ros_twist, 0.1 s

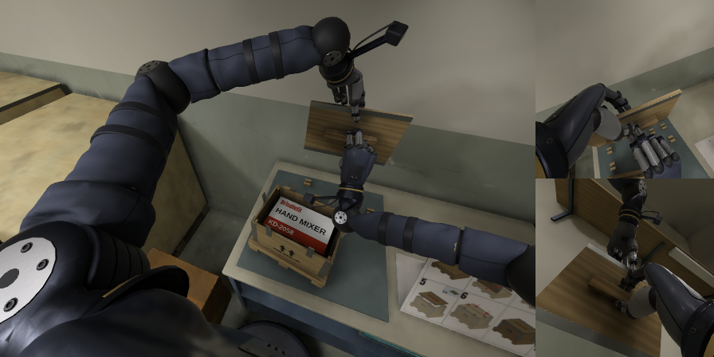R 633 63 389, 96 28 0, 0 1 100, 19, tips 15 29 124, 24 63 126, 6 63 125, -10 42 56, -22 42 51. L 648 69 462, 6 -42 -91, -99 -14 0, 23, tips 15 -27 125, 23 -66 125, 6 -66 125, -10 -41 64, -22 -40 56. Base. Camera 119 39 734, 58 33 -74, 49 -87 0

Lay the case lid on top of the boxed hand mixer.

right_twist: {linear: {x: 0.000, y: 0.000, z: 0.000}, angular: {x: 0.00, y: 0.00, z: 0.00}}
right_gripper: {position: 0.004}
right_thumb: {thumb_x: 0.000, thumb_y: 0.000, thumb_z: 0.000}
right_index: {index_x: 0.000, index_y: 0.000, index_z: 0.000}
right_middle: {middle_x: 0.000, middle_y: 0.000, middle_z: 0.000}
right_ring: {ring_x: 0.000, ring_y: 0.000, ring_z: 0.000}
right_little: {little_x: 0.000, little_y: 0.000, little_z: 0.000}
left_twist: {linear: {x: 0.000, y: 0.000, z: 0.000}, angular: {x: 0.00, y: 0.00, z: 0.00}}
left_gripper: {position: 0.024}
left_thumb: {thumb_x: 0.000, thumb_y: 0.000, thumb_z: 0.000}
left_index: {index_x: 0.000, index_y: 0.000, index_z: 0.000}
left_middle: {middle_x: 0.000, middle_y: 0.000, middle_z: 0.000}
left_ring: {ring_x: 0.000, ring_y: 0.000, ring_z: 0.012}
left_little: {little_x: 0.000, little_y: 0.000, little_z: 0.000}
cmd_vel: {linear: {x: 0.000, y: 0.000}, angular: {z: 0.00}}
